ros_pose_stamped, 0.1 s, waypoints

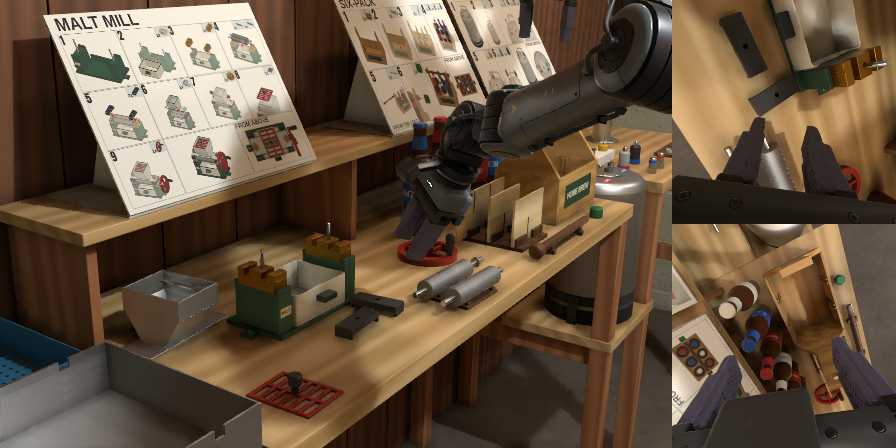R 396 -419 1174, 3 2 -100, -98 22 -2, 94. L 288 285 917, 46 5 -88, 77 -51 38, 39. Base. Camera -347 1329 1332, 57 -76 -30, -80 -60 0
right_pose: {position: {x: 0.3964, y: -0.4192, z: 1.1740}, orientation: {x: -0.624, y: 0.781, z: -0.002, w: 0.015}}
right_gripper: {position: 0.0940}
left_pose: {position: {x: 0.2878, y: 0.2851, z: 0.9168}, orientation: {x: 0.840, y: 0.486, z: 0.221, w: 0.096}}
left_gripper: {position: 0.0388}
base: {forward: 0.0000, left: 0.0000, turn_left: 0.000}

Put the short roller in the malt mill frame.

right_pose: {position: {x: 0.3964, y: -0.4193, z: 1.1740}, orientation: {x: -0.624, y: 0.781, z: -0.002, w: 0.015}}
left_pose: {position: {x: 0.2497, y: 0.2243, z: 0.8910}, orientation: {x: 0.770, y: 0.603, z: 0.172, w: 0.118}}
base: {forward: 0.0003, left: 0.0004, turn_left: 0.000}
